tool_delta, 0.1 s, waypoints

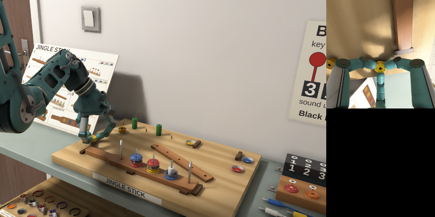R -196 381 777, 0 100 0, -94 0 -34, 22, tips 0 -20 136, 16 9 136, -17 10 136. Base. Camera 414, 2 33 95, 100 -5 0

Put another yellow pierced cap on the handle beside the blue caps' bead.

R500500494500500499486t500505497i493495496m507495496 B500500500
